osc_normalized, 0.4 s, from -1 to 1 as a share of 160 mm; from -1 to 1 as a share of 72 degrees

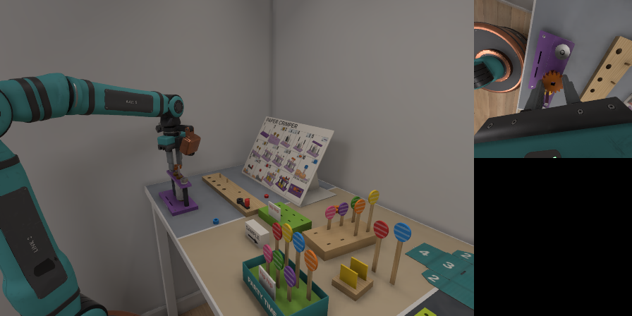R 523 109 945, 0 1 -100, 98 20 0, 34. Base. Camera -48 -721 1281, 71 63 -31, 66 -75 -4

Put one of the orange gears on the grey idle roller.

[0.001, 0.000, -0.082, -0.001, 0.002, -0.028, 0.53, 0.000, 0.000, 0.000]
